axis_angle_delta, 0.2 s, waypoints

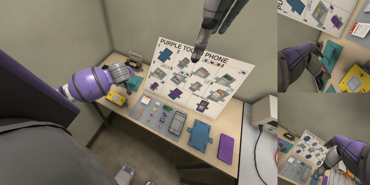R 354 31 458, 0 0 -100, 100 0 0, 96, tips 15 -12 123, 21 106 124, 4 106 125, -13 107 122. L 415 323 83, -3 51 -86, -98 15 12, 43, tips 15 -7 124, 15 -86 125, 6 -44 74, -10 -41 66. Base. Head 30 56. Camera 92 35 600, 48 28 -83, 50 -87 0

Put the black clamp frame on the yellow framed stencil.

right position: 0.0 0.0 0.0
left position: 0.9 2.4 -0.4; rotation: -0.26 -0.04 0.96 20.2; gripper: 4.2; thumb: 0.0 0.0 0.0; ring: 0.0 0.0 0.0
head: 0.0 -0.1
